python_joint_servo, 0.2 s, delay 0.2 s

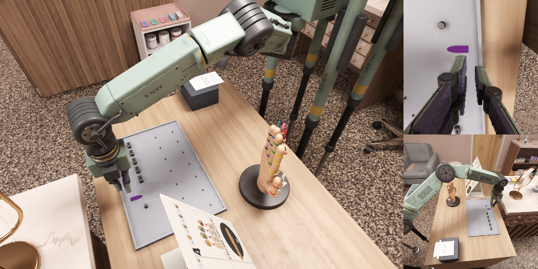R joints -36 124 141 62 29 73 100, 844 168 78, -1 -6 -100, 99 -15 0, 10. Torso joints 609. Base. Camera 815 594 658, -30 -61 -74, -88 47 -3
arm.servo_j([-0.620, 2.159, 2.460, 1.074, 0.514, 1.274, 1.743])
arm.gripper.move(0.010)
torso.move(0.609)
base.move(0.000, 0.000, 0.000)

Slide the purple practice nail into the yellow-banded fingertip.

arm.servo_j([-0.855, 2.154, 2.143, 1.412, 0.991, 1.047, 1.886])
